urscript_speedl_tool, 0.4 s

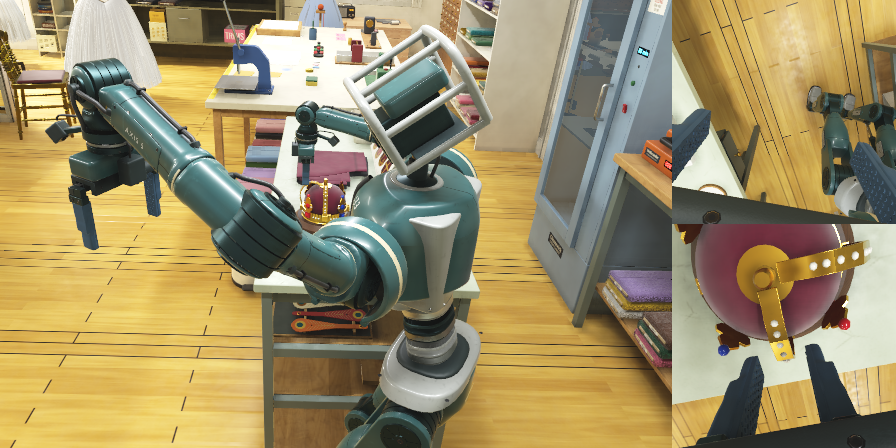R -60 708 1575, 0 100 0, 2 0 -100, 34. L -298 413 725, 0 100 0, 48 0 88, 110. Base. Camera 870, 2 48 88, 100 -5 0

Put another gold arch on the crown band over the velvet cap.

speedl(in_tool([0.145, -0.026, -0.083, 0.01, -0.02, 0.00]), a=5) # right
rq_move(176) # right
speedl(in_tool([0.000, 0.000, 0.000, 0.00, 0.00, 0.00]), a=5) # left
rq_move(0) # left
set_base([0.000, 0.000, 0.000])
